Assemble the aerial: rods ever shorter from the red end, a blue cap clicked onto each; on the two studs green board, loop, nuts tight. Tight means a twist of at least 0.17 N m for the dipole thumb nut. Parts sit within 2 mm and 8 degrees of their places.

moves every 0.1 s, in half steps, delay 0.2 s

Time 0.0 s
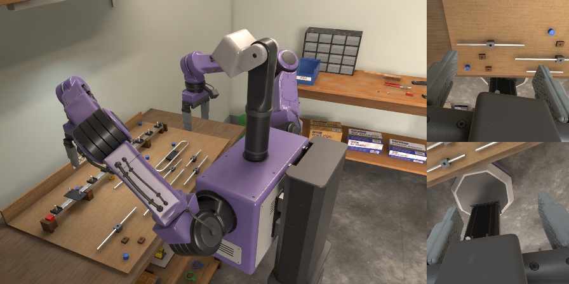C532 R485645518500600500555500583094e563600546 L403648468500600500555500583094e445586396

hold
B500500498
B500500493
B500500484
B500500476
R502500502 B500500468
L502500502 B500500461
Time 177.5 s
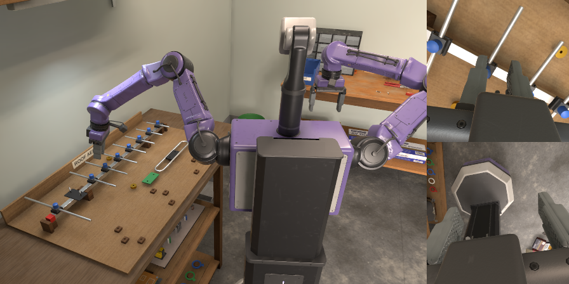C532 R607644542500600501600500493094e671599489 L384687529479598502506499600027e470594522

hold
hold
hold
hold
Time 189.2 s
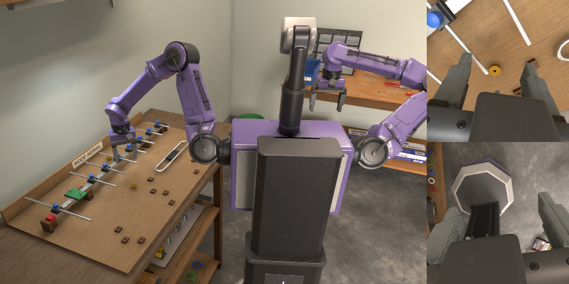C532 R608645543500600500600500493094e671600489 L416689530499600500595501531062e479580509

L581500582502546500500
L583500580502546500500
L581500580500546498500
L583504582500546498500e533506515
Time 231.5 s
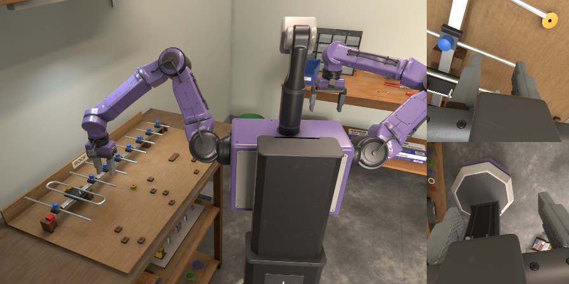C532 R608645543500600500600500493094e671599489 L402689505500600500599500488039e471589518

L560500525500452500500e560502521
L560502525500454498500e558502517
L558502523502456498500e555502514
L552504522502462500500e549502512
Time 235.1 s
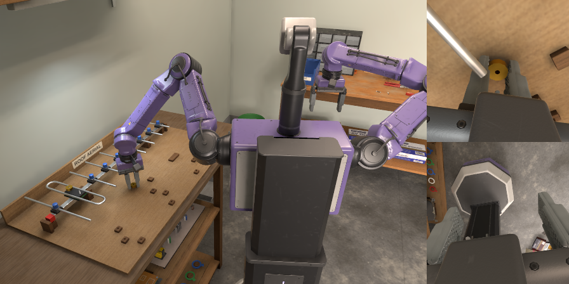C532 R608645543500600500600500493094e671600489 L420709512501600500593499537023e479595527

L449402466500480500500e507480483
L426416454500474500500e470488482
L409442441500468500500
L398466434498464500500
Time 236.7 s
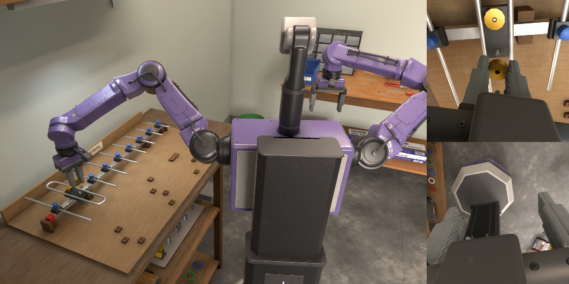C532 R608645543500600500600500493094e671600489 L379687485500600500563500578023e451599513

L500516500
L500530500
L500538500
L500540500498500500500
L500534500
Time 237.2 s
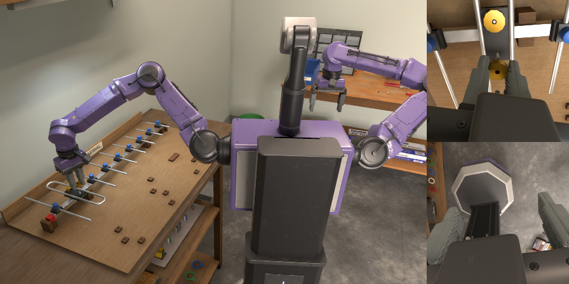C532 R608645543500600500600500493094e671600489 L379691485500600500563500578023e449600513

L500524500
L500516500
L500508500
hold
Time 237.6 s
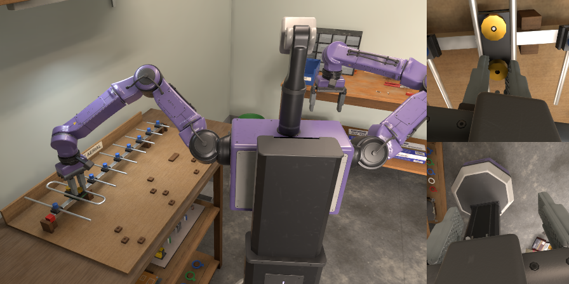C532 R608645543500600500600500493094e671600489 L379696485500600499563500578023e448602513

hold
hold
L500500500500538500505e500502500
L500500500500576500500
L500500500500608500500
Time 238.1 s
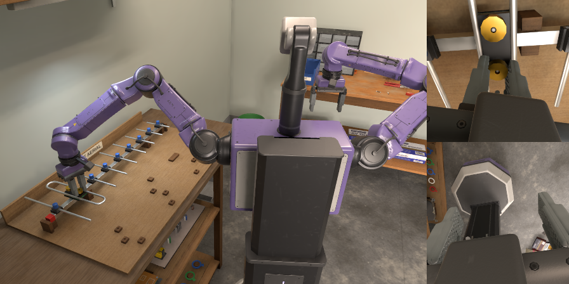C532 R608645543500600500600500493094e671600489 L379696485500600499563500578023e448602513

L500500500500618500500e497486484
L500500500500620500500
L500500500500620500500
L500500500500620500500
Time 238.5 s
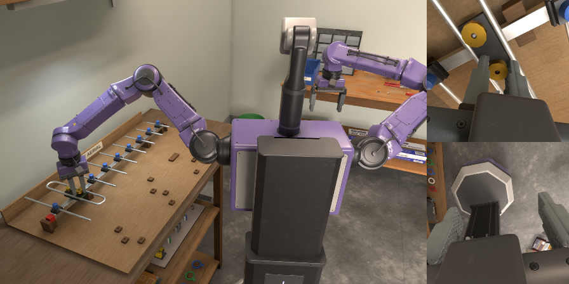C532 R608645543500600500600500493094e671600489 L379696485500600499596500529022e447600511

L500500500500620500500e498484478
L500500500500620500500
L500500500500620500500
L500500500500620500500
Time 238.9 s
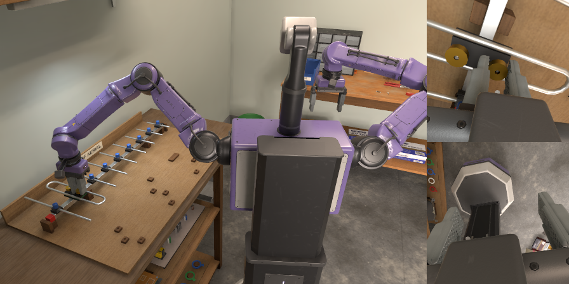C532 R608645543500600500600500493094e671600489 L379696485500600499592500461022e447597507

L500500500500614500500e498486470
L500500500500580500500
L500500500500544500500
hold
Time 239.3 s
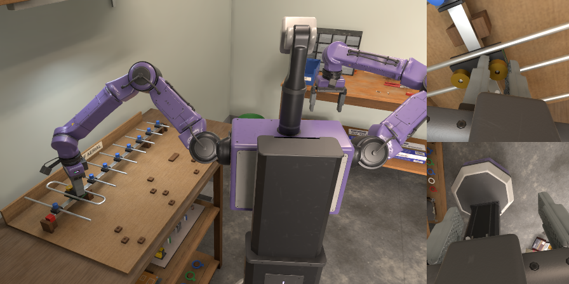C532 R608645543500600500600500493094e671600489 L379696485499600499546500411022e447595502

hold
hold
L500500500500494498512
L500500500500482498500
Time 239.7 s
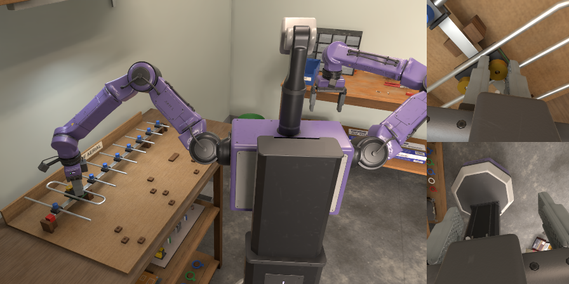C532 R608645543500600500600500493094e671600489 L379696485499600500536500407022e447594501

L500500500500446498500
L500500500500408500500
L500500500500380500500e503518532
L500500500500370500500
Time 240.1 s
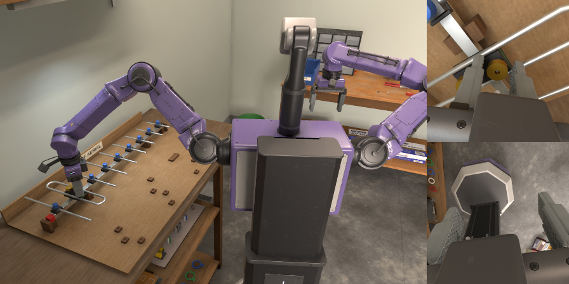C532 R608645543500600500600500493094e671600489 L379696485500600500551499414034e447595503

L500500500500366500500
L500500500500366500500e502520530
L500500500500366500500
L500500500500366500500
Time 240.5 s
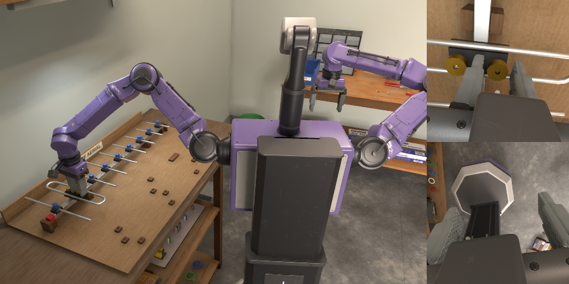C532 R608645543500600500600500493094e671600489 L379696485500600500596500472034e447599508

L500500500500366500500e504518524
L500500500500366500500
L502500500500366500500
L500500500500366500500e502518520
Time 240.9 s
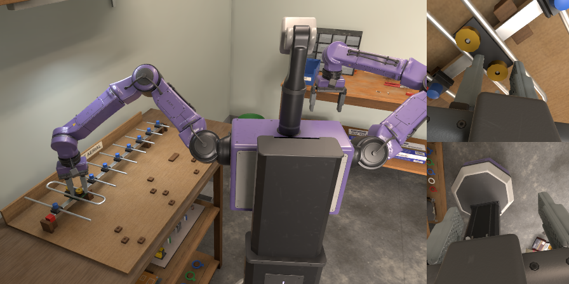C532 R608645543500600500600500493094e671600489 L379696485500600500588500548034e447602512

L502500500500366500500
L500500500500366500500
L500500500500366500500e501514514
L500500500500366500500
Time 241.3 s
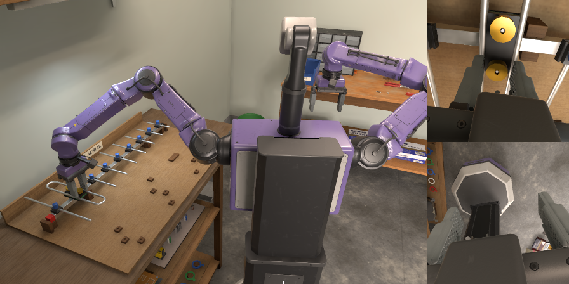C532 R608645543500600500600500493094e671600489 L379697485500600500529500596034e448604515

L500498498500366500500
L500498500500366500500e501512512
L500500500500366500500
L500500500500366500500
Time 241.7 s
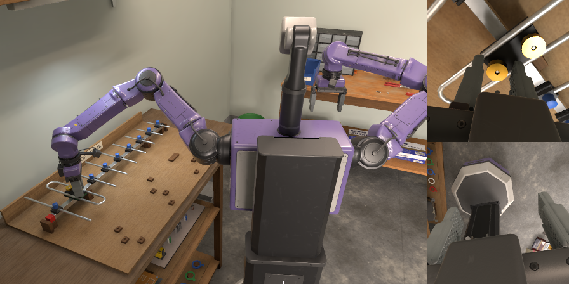C532 R608645543500600500600500493094e671600489 L379696485500600500453500588034e448606517

L500500500500366500500e501512508
L500500500500366500500
L500500500500366500500
L500500500500372500500e501510508
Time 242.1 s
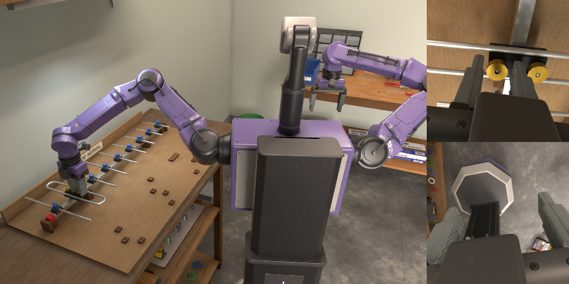C532 R608645543500600500600500493094e671600489 L379696485500600500404500529034e448608519

L500500500500404500500
L500500498500450500484
L500500500500522500500
L500500500500580500500
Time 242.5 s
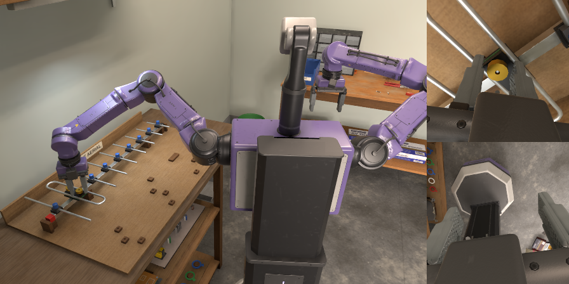C532 R608645543500600500600500493094e671600489 L379696485500600500407500463032e448610520

L500500500500618500500e502492496
L500500500500632500500
L500500500500636500500e502494496
L500500500500638500500
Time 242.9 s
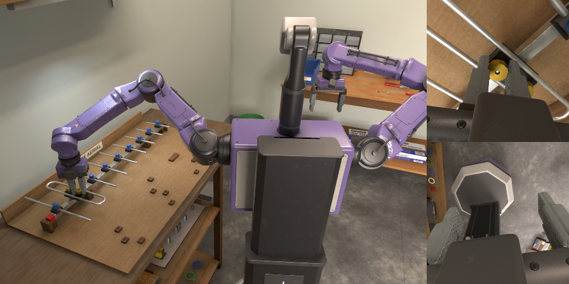C532 R608645543500600500600500493094e671600489 L379697485500600500400500505023e448608519

L500500500500638500500
L500500500500638500500e499488492
L500498500500636500500
L500498500500636500500e499490492
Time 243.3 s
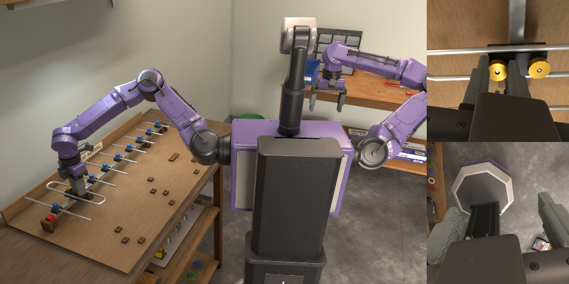C532 R608645543500600500600500493094e671600489 L379697485500600500434500575023e448606517

L500498500500636500500
L500498500502638500500e499488488
L500498500502638500500
L500498500500638500500
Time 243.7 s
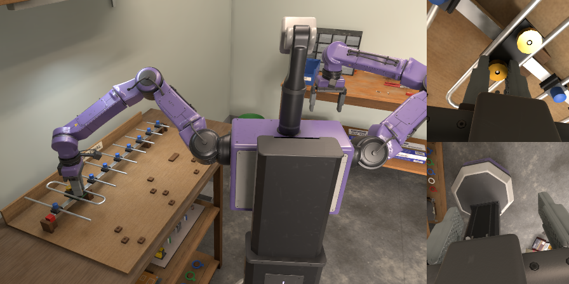C532 R608645543500600500600500493094e671600489 L379697485500600499507501600023e448604515

L500498500500636500500e499484482
L500498500500636500500
L500498500500636500500e499486482
L500498500500636500500
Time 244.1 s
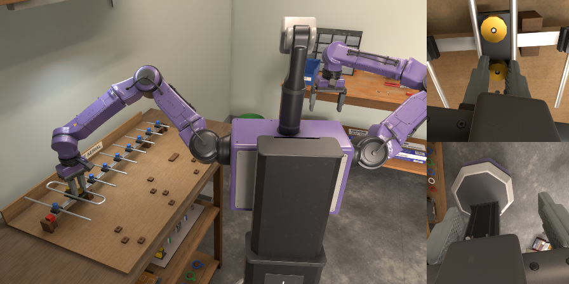C532 R608645543500600500600500493094e671600489 L379697485500600500576500565023e448602513

L500498500500636500500
L502498500500638500500e498482476
L502498500500638500500
L502498500500638500500
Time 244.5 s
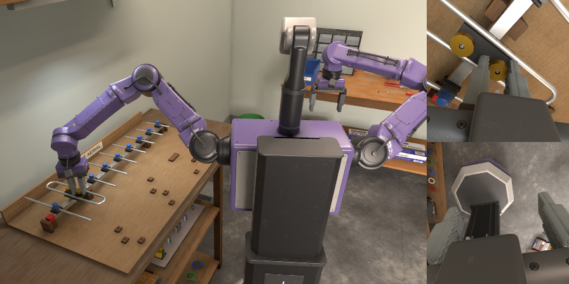C532 R608645543500600500600500493094e671600489 L379697485500600500600500491023e447599509

L502498500500636500500e498480470
L500498500502630500500
L500498500502592500500
L500498500500550500500
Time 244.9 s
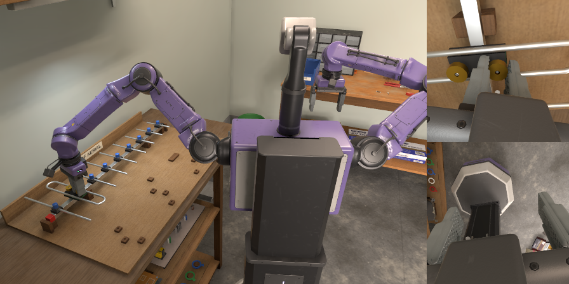C532 R608645543500600500600500493094e671600489 L379697485500600499563500422023e447596504

L500498500500516500500
hold
hold
hold
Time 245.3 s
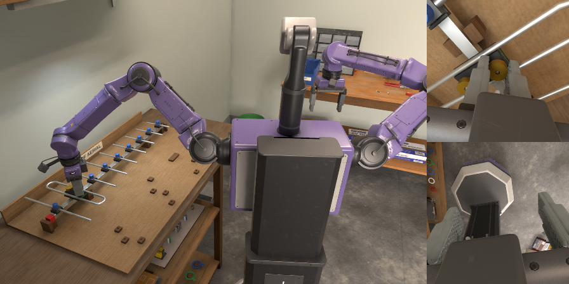C532 R608645543500600500600500493094e671600489 L379697485500600500536500407023e446595502

hold
L502496500
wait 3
L500496500500494500511
L500498500500482500500
L500498500500446500500e501510518
L500502500500408500500
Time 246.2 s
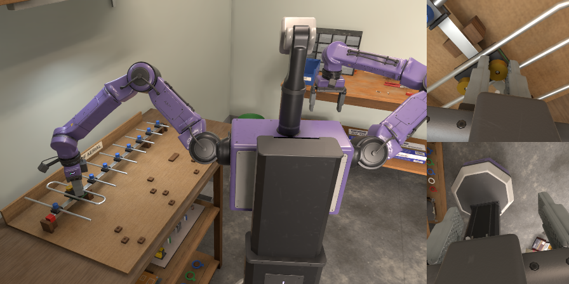C532 R608645543500600500600500493094e671600489 L379696485500600500537499407033e447595502

L500502500500380500500
L500500500500370500500e505520532
L502500500500368500500
L502498500500366500500
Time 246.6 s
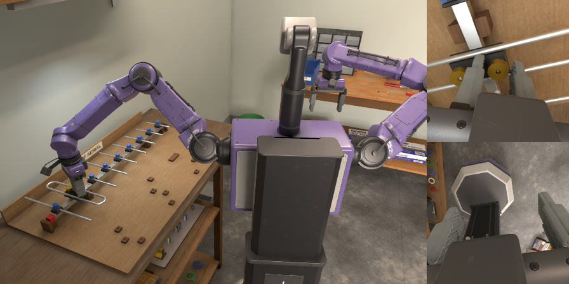C532 R608645543500600500600500493094e671600489 L379696485500600500578500438034e447597506

L500500500500366500500e502520528
L500500500500366500500
L500500500500366500500
L500500500500366500500
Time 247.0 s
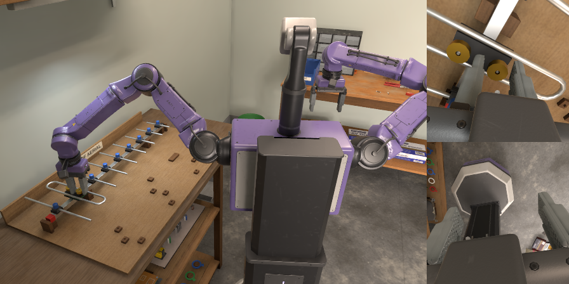C532 R608645543500600500600500493094e671600489 L379696485500600500599500511034e447601511

L500500500500366500500e502518520
L500500498500366500500
L500500500500366500500
L500500500500366500500e501516516
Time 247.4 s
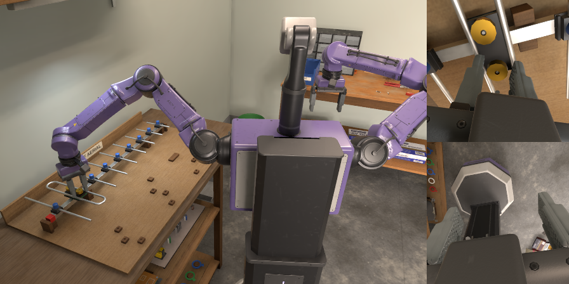C532 R608645543500600500600500493094e671600489 L379696485500600500563500578034e448603514

L500500500500366500500
L500500500500366500500
L500498500500366500500e501512512
L500500500500366500500
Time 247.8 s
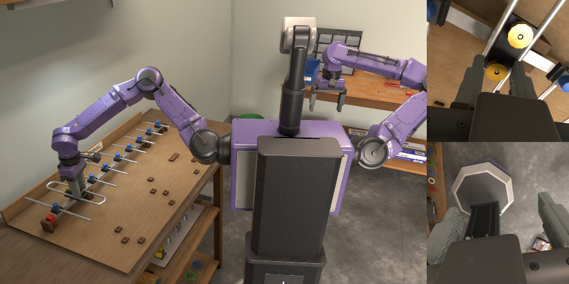C532 R608645543500600500600500493094e671600489 L379696485500600500490500599034e448606517

L500500498500366500500
L500500500500366500500e501512508
L500500500500366500500
L502498500500366500500
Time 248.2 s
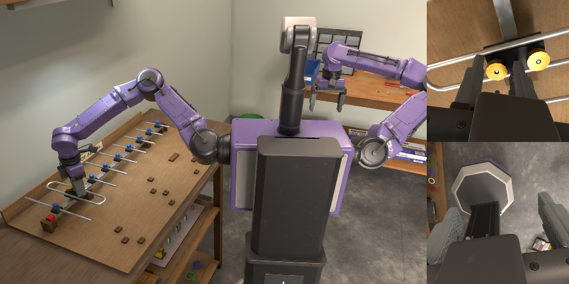C532 R608645543500600500600500493094e671600489 L379696485500600500423500564034e448607518

L500498500500366500500e501508508
L500500500500372500500
L500500500500404500500
L500502500500450500485
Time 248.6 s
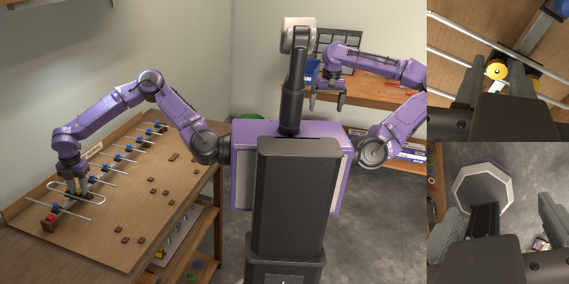C532 R608645543500600500600500493094e671599489 L379696485500600500400500491034e448609519

L500500500500522500500
L500500500500580500500e502498500
L500500500500620500500
L500500500500632500500e502496498
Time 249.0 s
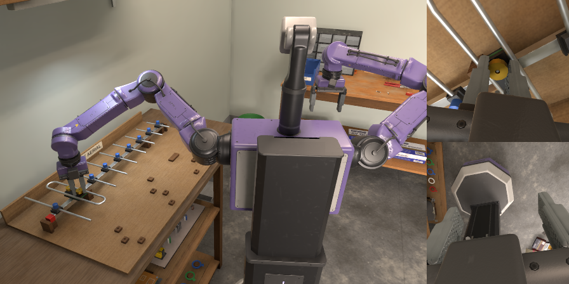C532 R608645543500600500600500493094e671599489 L379696485500600500405500470023e448609519

L500500500500636500500
L500498500500636500500e500492494
L500498500500638500500
L500498500502638500500e499490492
